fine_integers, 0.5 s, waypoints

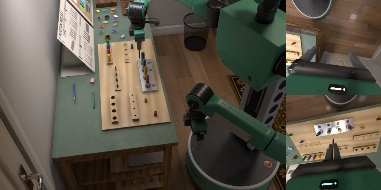R 410 -416 215, 1 0 -100, 42 91 0, 4. L 531 178 244, 0 0 -100, 42 91 0, 110. Base. Camera 1037 690 1230, -34 -59 -73, -85 53 -4
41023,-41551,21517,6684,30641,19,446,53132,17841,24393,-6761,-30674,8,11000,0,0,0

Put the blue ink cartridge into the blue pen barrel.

35397,-47823,19658,6707,30684,-41,0,53099,17819,24415,-6762,-30678,3,11000,-5,-9,1
